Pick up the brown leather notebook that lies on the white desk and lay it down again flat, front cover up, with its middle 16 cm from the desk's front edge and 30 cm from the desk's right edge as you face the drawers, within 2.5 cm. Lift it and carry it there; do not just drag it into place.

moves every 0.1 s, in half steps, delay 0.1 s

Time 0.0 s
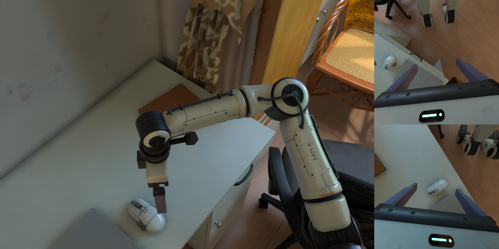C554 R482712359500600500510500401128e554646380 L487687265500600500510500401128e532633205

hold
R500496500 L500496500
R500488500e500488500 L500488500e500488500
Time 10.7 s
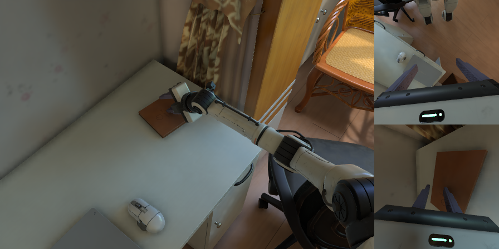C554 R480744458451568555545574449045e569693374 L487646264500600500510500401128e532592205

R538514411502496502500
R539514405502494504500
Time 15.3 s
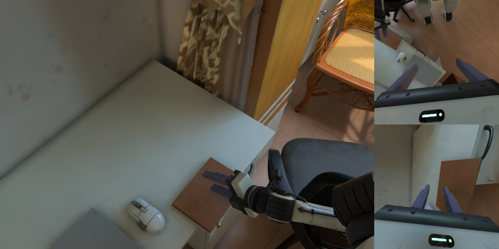C554 R516737377440557556544582463046e631698324 L488646265500600500510500401128e532591205

R524494494513504511500e531466512
R519494485513498513500e531464512
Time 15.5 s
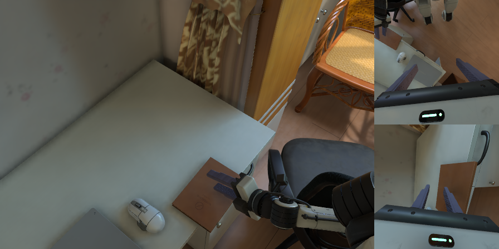C554 R520736378440551562539586467046e634695325 L488646265500600500510500401128e532591205

R514494475509494513500e529464512
R512494469507492512500e525466510
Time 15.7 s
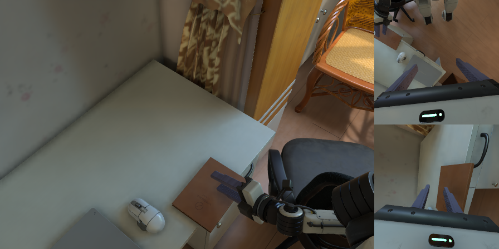C554 R522736377439547564536588470046e637691327 L488646265500600500510500401128e532591205

R510496465505490512500e521470511
R508496467503490510500e517474509
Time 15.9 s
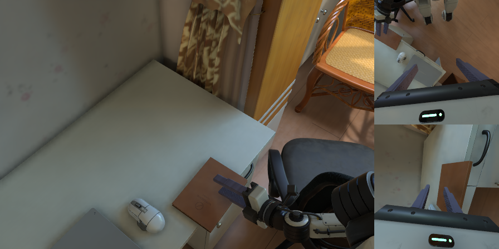C554 R523735373434541563532591474046e640687328 L488646265500600500510500401128e532591205

R504498472500492506500e513480507
R503500482498494504500e506488504
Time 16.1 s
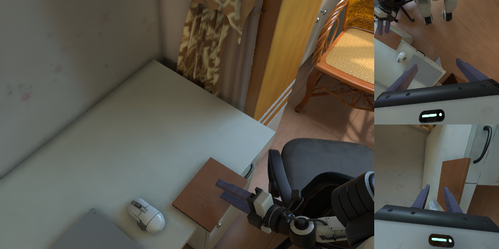C554 R524735369430537561529593477046e642684329 L488646265500600500510500401128e532591205

Re504496502
hold
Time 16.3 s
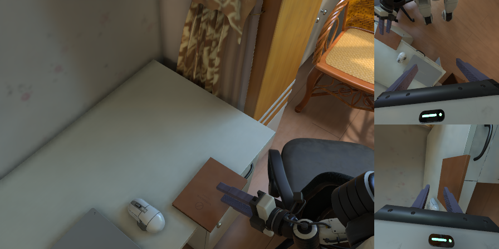C554 R524735367428536559528593477046e643683329 L488646265500600500510500401128e532591205

hold
R512500493506500506500
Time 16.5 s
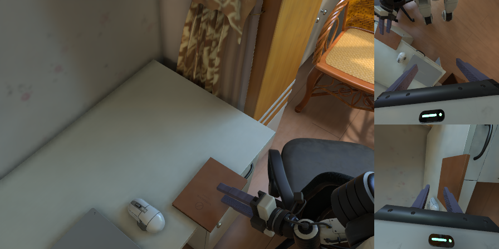C554 R524735367428536559528593477046e643683329 L488646265500600500510500401128e532592205

R523504484513502513500e509494461
R536508475517502519500e507490485
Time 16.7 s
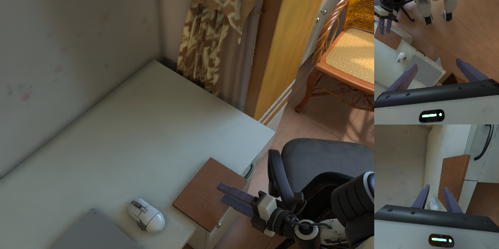C554 R525734367428535559527594477046e644683327 L488646265500600500510500401128e532592205

R544508469520502525500e501496514
R542528469520500525500
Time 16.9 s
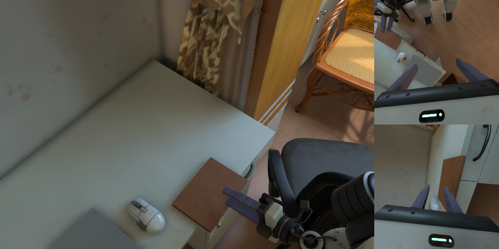C554 R529736364426525562520597484046e645682325 L488646265500600500510500401128e532591205

R532556474517500521500
R511568489511500515500
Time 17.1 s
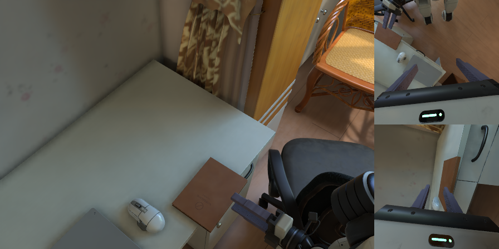C554 R534738360424514564511599492046e644683327 L488646265500600500510500401128e532592205

R490564507
R475542522
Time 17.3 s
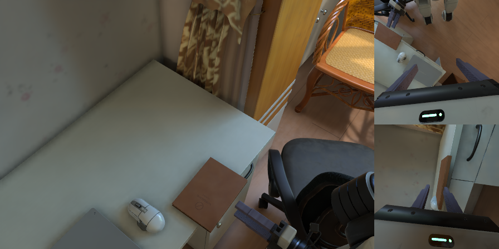C554 R536744358424507564506600496046e639689327 L488646265500600500510500401128e532592205

R468518528500500498500
R466504528
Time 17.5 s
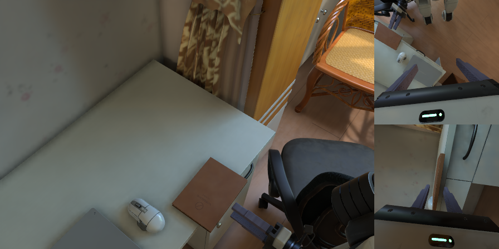C554 R534750360424505564503600497046e635693328 L488646265500600500510500401128e532591205

R470500526
R481500517
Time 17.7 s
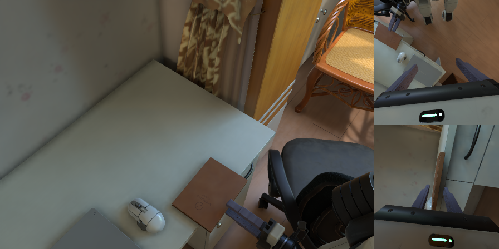C554 R530751364424505564504600497046e633695330 L488646265500600500510500401128e532591205

R492500507
R498500500
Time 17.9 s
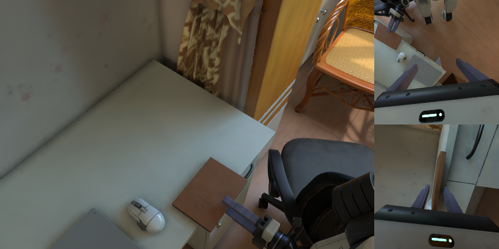C554 R527751366424505564504600497046e632696331 L488646265500600500510500401128e532591205

hold
R500500500500500500460
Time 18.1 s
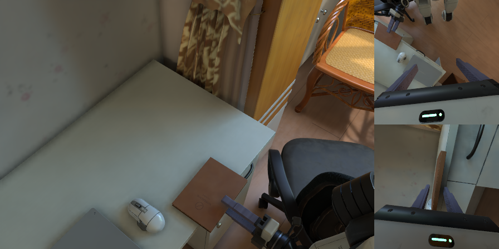C554 R527751366424505564504600497046e632696331 L488646265500600500510500401128e532592205

R500500500500500500460
R500500500500500500460
R500500500500500500460
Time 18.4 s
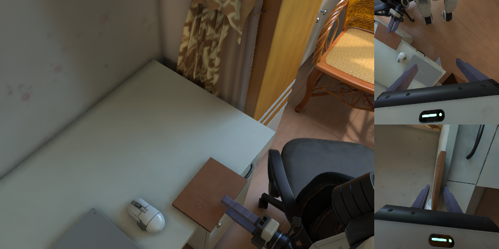C554 R527751366424505564504600497043e632696331 L488646265500600500510500401128e532592205

R500500500500500500479
hold
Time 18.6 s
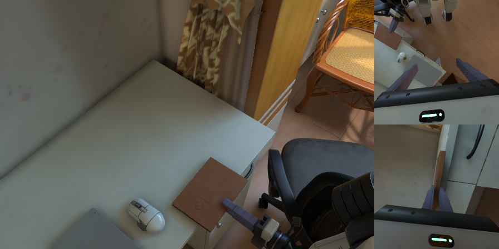C554 R527751366424505564504600497015e632696331 L488646265500600500510500401128e532592205

hold
R500490500
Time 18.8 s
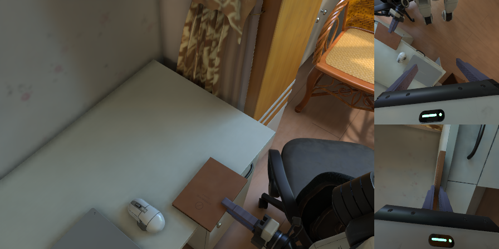C554 R527751366424504564503600498015e632696331 L488646265500600500510500401128e532592205

R500474500
R500446500
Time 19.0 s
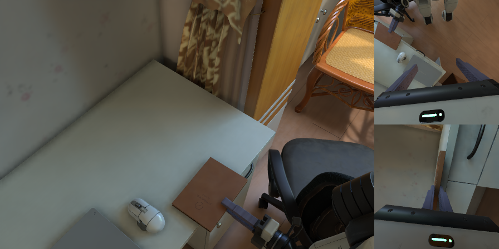C554 R527750366424505564504600497014e633696331 L488646265500600500510500401128e532592205

R500420502502502502500
R489414517498508500500e526474474
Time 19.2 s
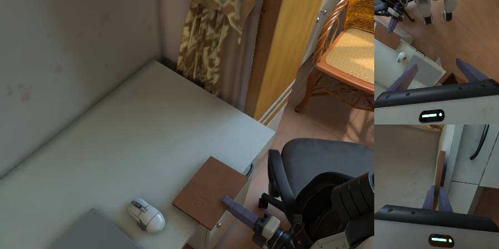C554 R527746366424507564506600496014e636692331 L487646265500600500510500401128e532592205

R472422534494516494500e511496455
R459440549489522491500
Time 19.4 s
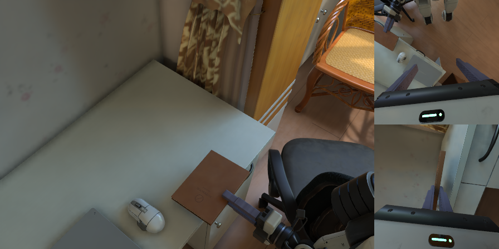C554 R526737367425509566507600494014e639689328 L488646265500600500510500401128e532591205

R454462555487524491500
R450478560487526489500
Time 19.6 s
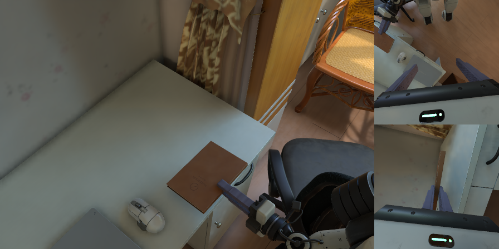C554 R522730373432516571511599489014e638691322 L488646265500600500510500401128e532591205

R448486560487526487500e416574506
R448500556487522487500
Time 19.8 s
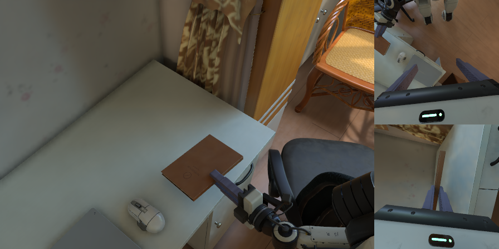C554 R517728379440523577514597482014e631699318 L488646265500600500510500401128e532591205

R450514554489520489500
R461530543493514492500
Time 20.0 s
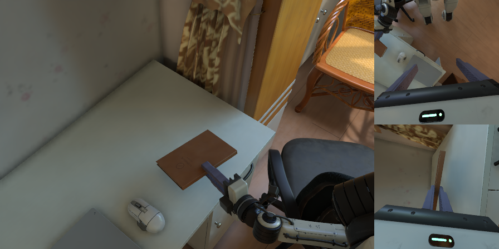C554 R511728385449531580517595474014e620706321 L487646265500600500510500401128e532591205

R474542528498506498500
R485544517
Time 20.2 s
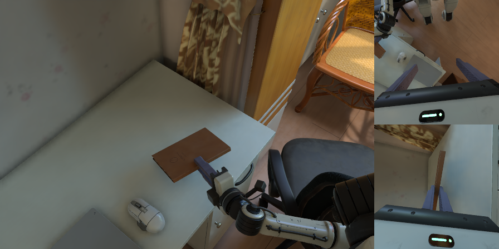C554 R507731391455536582519593470014e611711323 L487646265500600500510500401128e532591205

R489536511
R494522506
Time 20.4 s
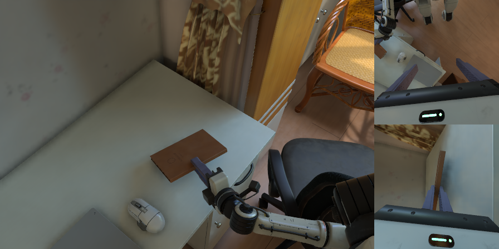C554 R505736393455536582519593469014e609712324 L487646265500600500510500401128e532591205

R498508502
hold
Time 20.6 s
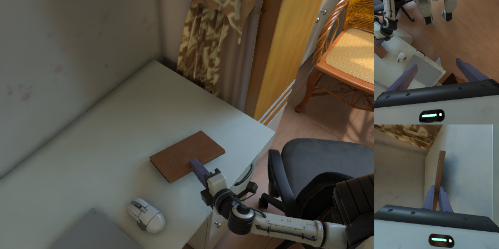C554 R504739393455536582519593469014e608713324 L487646265500600500510500401128e532591205

R500498498
hold
R500502498
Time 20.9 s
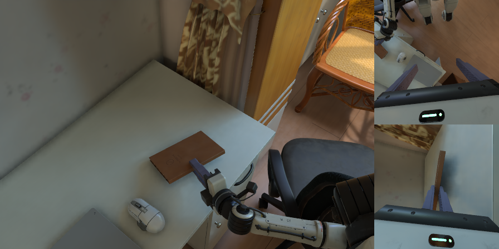C554 R504739393455536582519593469014e608713324 L487646265500600500510500401128e532591205

R500508500502500500532
R500508500
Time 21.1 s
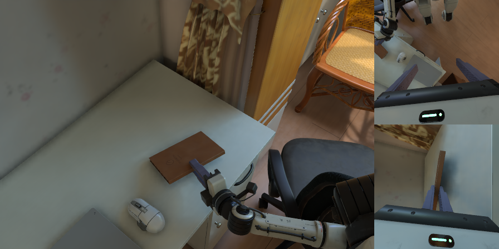C554 R504740393455536582519593469014e608713324 L487646265500600500510500401128e532591205

hold
hold
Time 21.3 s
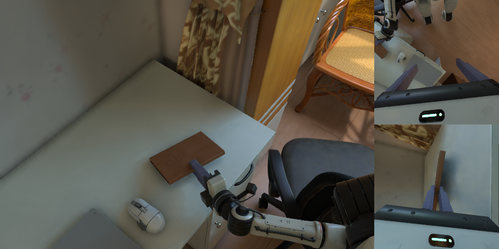C554 R504741393455535582519594470014e608713324 L488646265500600500510500401128e532591205

hold
hold
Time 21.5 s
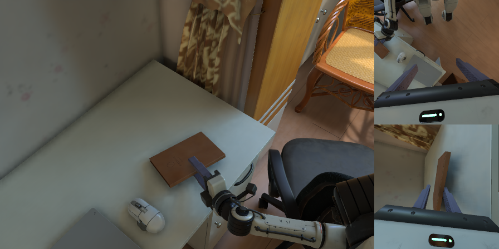C554 R504741393455535582519594470047e608713324 L488646265500600500510500401128e532591205

hold
R500502500498502498500
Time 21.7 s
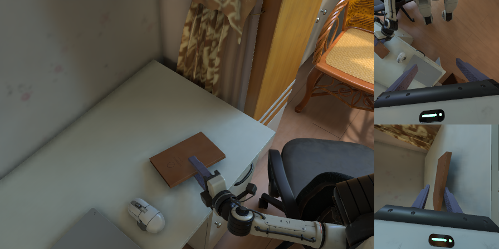C554 R504741393455535582519594470047e608713324 L488646265500600500510500401128e532591205

R500506500492502495500
R500512502483500491500
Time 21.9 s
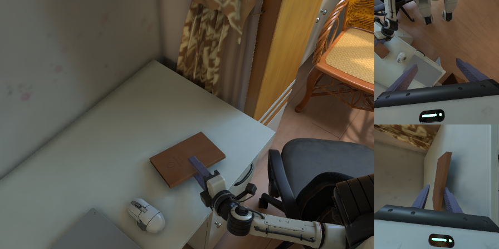C554 R504741393456537582520593469047e607713324 L488646265500600500510500401128e532591205

R500518502477500486500
R504518496477500486500
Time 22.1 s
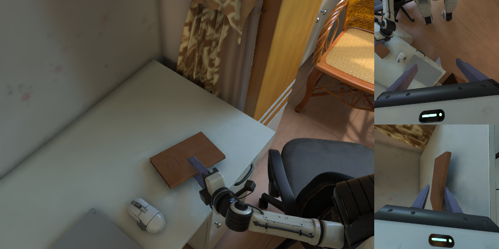C554 R504743394458545579523589462047e607713325 L488646265500600500510500401128e532591205

R507514485481500489500
R514508475489500493500
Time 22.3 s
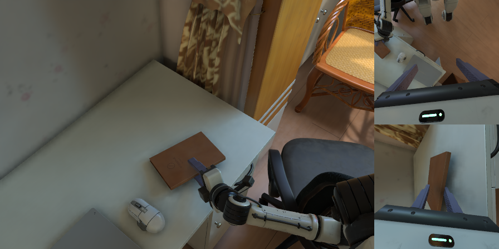C554 R504745393460552576527586456047e605713328 L487646265500600500510500401128e532591205

R520502469
R518482471504500502500
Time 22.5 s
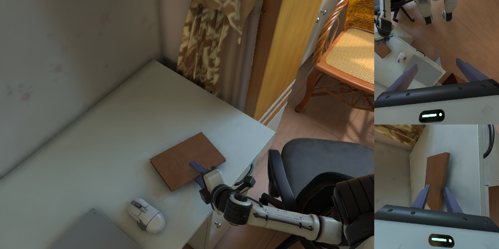C554 R506746390462557573530582452046e605713327 L487646265500600500510500401128e532591205

R513456481511500507529
R505434490515500511500
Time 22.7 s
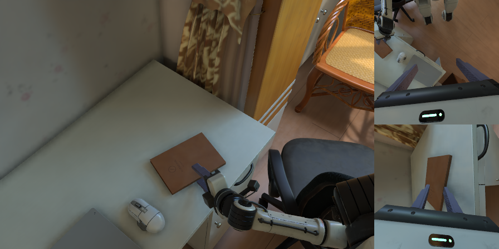C554 R508743387461554574529584454046e608713325 L488646265500600500510500401128e532591205

R502416498519500513540
R498422502519500511538
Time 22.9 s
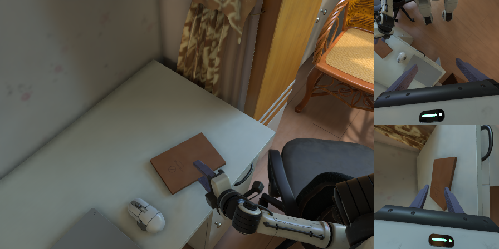C554 R508735386458548577525588459063e610712323 L488646265500600500510500401128e532591205

R498444502515500509500
R498470502508500505500
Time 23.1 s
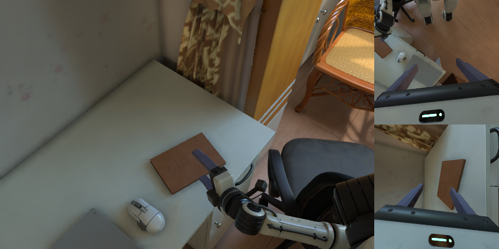C554 R508727386457541580522591465090e611712322 L488646265500600500510500401128e532591205

R500490502
hold
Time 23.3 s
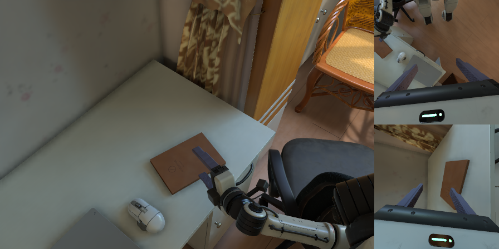C554 R508724386456539581520592467090e611711322 L488646265500600500510500401128e532591205

R500500500
hold
